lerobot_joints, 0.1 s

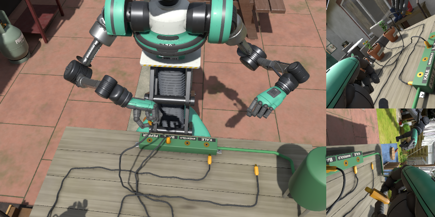R joints 46 36 -34 115 -97 73 102, 503 -21 220, 53 33 -78, -48 88 5, 2, tips 18 34 106, 19 57 107, 7 45 63, -10 43 56, -22 42 51. L joints -10 30 45 123 94 -87 -49, 402 347 196, 28 -30 -91, -60 68 -41, 18, tips 17 -24 106, 17 -70 108, 6 -43 74, -10 -40 66, -21 -39 60. Torso joints 280. Base. Camera 1066 112 1035, -62 -10 -78, -11 99 -4
{"right_j1.pos": 46.0, "right_j2.pos": 36.0, "right_j3.pos": -34.2, "right_j4.pos": 115.1, "right_j5.pos": -96.8, "right_j6.pos": 72.5, "right_j7.pos": 102.2, "right_grip.pos": 2, "right_thumb_x.pos": 18.5, "right_thumb_y.pos": 34.1, "right_thumb_z.pos": 105.5, "right_index_x.pos": 18.8, "right_index_y.pos": 57.3, "right_index_z.pos": 107.3, "right_middle_x.pos": 6.6, "right_middle_y.pos": 44.5, "right_middle_z.pos": 63.0, "right_ring_x.pos": -10.1, "right_ring_y.pos": 43.4, "right_ring_z.pos": 55.8, "right_little_x.pos": -22.1, "right_little_y.pos": 41.9, "right_little_z.pos": 51.1, "left_j1.pos": -10.2, "left_j2.pos": 30.4, "left_j3.pos": 45.2, "left_j4.pos": 123.1, "left_j5.pos": 94.4, "left_j6.pos": -87.4, "left_j7.pos": -49.0, "left_grip.pos": 18, "left_thumb_x.pos": 17.2, "left_thumb_y.pos": -24.0, "left_thumb_z.pos": 106.4, "left_index_x.pos": 16.9, "left_index_y.pos": -69.7, "left_index_z.pos": 107.9, "left_middle_x.pos": 6.3, "left_middle_y.pos": -43.5, "left_middle_z.pos": 74.4, "left_ring_x.pos": -9.9, "left_ring_y.pos": -40.1, "left_ring_z.pos": 66.3, "left_little_x.pos": -21.4, "left_little_y.pos": -39.3, "left_little_z.pos": 59.7, "t1.pos": 279.5, "forward.pos": 0.0, "left.pos": 0.0, "turn_left.pos": 0.0}

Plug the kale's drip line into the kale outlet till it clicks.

{"right_j1.pos": 46.3, "right_j2.pos": 30.3, "right_j3.pos": -38.8, "right_j4.pos": 115.9, "right_j5.pos": -105.0, "right_j6.pos": 67.9, "right_j7.pos": 103.9, "right_grip.pos": 0, "right_thumb_x.pos": 19.3, "right_thumb_y.pos": 48.7, "right_thumb_z.pos": 97.9, "right_index_x.pos": 21.7, "right_index_y.pos": 42.0, "right_index_z.pos": 97.9, "right_middle_x.pos": 6.6, "right_middle_y.pos": 44.6, "right_middle_z.pos": 63.0, "right_ring_x.pos": -10.2, "right_ring_y.pos": 43.7, "right_ring_z.pos": 55.5, "right_little_x.pos": -21.7, "right_little_y.pos": 41.9, "right_little_z.pos": 51.2, "left_j1.pos": -10.3, "left_j2.pos": 30.2, "left_j3.pos": 45.3, "left_j4.pos": 123.0, "left_j5.pos": 94.4, "left_j6.pos": -87.4, "left_j7.pos": -49.3, "left_grip.pos": 19, "left_thumb_x.pos": 17.2, "left_thumb_y.pos": -23.9, "left_thumb_z.pos": 106.4, "left_index_x.pos": 16.5, "left_index_y.pos": -69.8, "left_index_z.pos": 107.9, "left_middle_x.pos": 6.3, "left_middle_y.pos": -44.0, "left_middle_z.pos": 73.8, "left_ring_x.pos": -10.0, "left_ring_y.pos": -40.9, "left_ring_z.pos": 66.3, "left_little_x.pos": -21.0, "left_little_y.pos": -39.3, "left_little_z.pos": 59.0, "t1.pos": 280.5, "forward.pos": 0.0, "left.pos": 0.0, "turn_left.pos": 0.0}
